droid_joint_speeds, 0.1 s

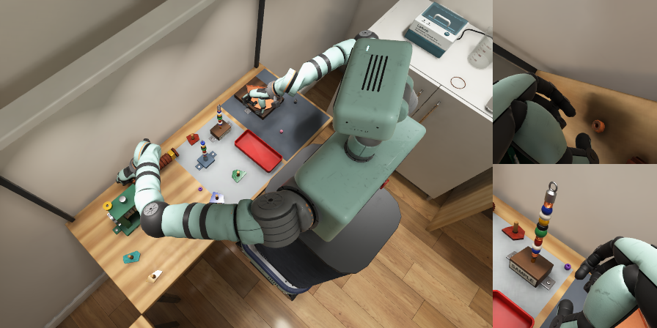R joints 51 57 -67 126 49 -67 106, 408 -81 953, -6 37 -93, 99 15 0, 17, tips 14 19 91, 14 60 91, 6 37 62. L joints 57 52 -75 72 67 -89 138, 548 392 846, 0 0 -100, -41 -91 0, 13, tips 14 -21 91, 14 -58 91, 5 -36 63. Torso joints 324. Base. Camera -21 432 1970, 26 -31 -91, -71 -70 3

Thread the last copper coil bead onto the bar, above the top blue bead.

[0.00, 0.00, 0.00, 0.00, 0.00, 0.00, 0.00, 0.79, 0.000, 0.000, 0.000, 0.000, 0.000, 0.000, 0.000, 0.000, 0.000, -0.05, -0.19, -0.01, -0.34, -0.14, 0.22, -0.14, 0.84, 0.000, 0.000, 0.000, 0.000, 0.000, 0.000, 0.000, 0.000, 0.000, 0.000, 0.000, 0.000, 0.00]
